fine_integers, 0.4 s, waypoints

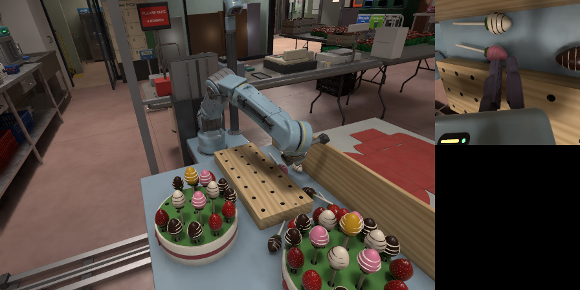R 606 127 93, -41 43 -80, 91 18 -37, 8. Base. Camera 1153 -314 556, -83 26 -50, 34 94 -7
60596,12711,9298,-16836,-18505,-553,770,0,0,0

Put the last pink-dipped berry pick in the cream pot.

59355,11810,10174,-21435,-14545,614,36,0,-10,0
